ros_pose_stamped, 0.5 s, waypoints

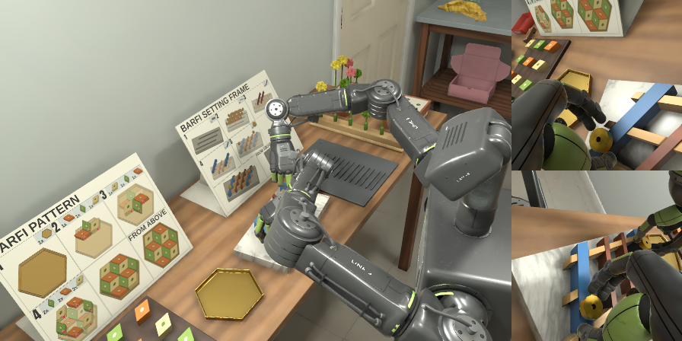R 463 -301 70, 0 0 -100, -42 91 0, 35, tips 15 22 124, 24 72 125, 6 72 125, -10 40 66, -21 39 60. L 447 -101 70, 1 0 -100, -80 -60 -1, 35, tips 16 -22 124, 23 -72 126, 6 -71 125, -10 -40 66, -21 -39 60. Base. Camera 157 746 932, 29 -75 -59, -95 -32 -7
right_pose: {position: {x: 0.4632, y: -0.3012, z: 0.0698}, orientation: {x: -0.215, y: 0.977, z: 0.000, w: 0.000}}
right_gripper: {position: 0.0354}
right_thumb: {thumb_x: 0.0152, thumb_y: 0.0216, thumb_z: 0.1238}
right_index: {index_x: 0.0240, index_y: 0.0719, index_z: 0.1252}
right_middle: {middle_x: 0.0064, middle_y: 0.0722, middle_z: 0.1253}
right_ring: {ring_x: -0.0099, ring_y: 0.0404, ring_z: 0.0659}
right_little: {little_x: -0.0211, little_y: 0.0394, little_z: 0.0597}
left_pose: {position: {x: 0.4473, y: -0.1008, z: 0.0702}, orientation: {x: -0.895, y: 0.447, z: -0.001, w: 0.003}}
left_gripper: {position: 0.0346}
left_thumb: {thumb_x: 0.0156, thumb_y: -0.0221, thumb_z: 0.1239}
left_index: {index_x: 0.0234, index_y: -0.0720, index_z: 0.1256}
left_middle: {middle_x: 0.0058, middle_y: -0.0715, middle_z: 0.1250}
left_ring: {ring_x: -0.0097, ring_y: -0.0399, ring_z: 0.0658}
left_little: {little_x: -0.0214, little_y: -0.0393, little_z: 0.0599}
base: {forward: 0.0000, left: 0.0000, turn_left: 0.000}

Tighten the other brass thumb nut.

right_pose: {position: {x: 0.4628, y: -0.3006, z: 0.0700}, orientation: {x: -0.338, y: 0.941, z: -0.002, w: -0.004}}
right_gripper: {position: 0.0218}
right_thumb: {thumb_x: 0.0153, thumb_y: 0.0272, thumb_z: 0.1239}
right_index: {index_x: 0.0240, index_y: 0.0641, index_z: 0.1252}
right_middle: {middle_x: 0.0064, middle_y: 0.0625, middle_z: 0.1253}
right_ring: {ring_x: -0.0099, ring_y: 0.0401, ring_z: 0.0653}
right_little: {little_x: -0.0217, little_y: 0.0395, little_z: 0.0594}
left_pose: {position: {x: 0.4445, y: -0.1011, z: 0.0693}, orientation: {x: -0.943, y: 0.332, z: 0.005, w: 0.004}}
left_gripper: {position: 0.0072}
left_thumb: {thumb_x: 0.0148, thumb_y: -0.0315, thumb_z: 0.1248}
left_index: {index_x: 0.0235, index_y: -0.0658, index_z: 0.1257}
left_middle: {middle_x: 0.0058, middle_y: -0.0616, middle_z: 0.1259}
left_little: {little_x: -0.0212, little_y: -0.0394, little_z: 0.0599}
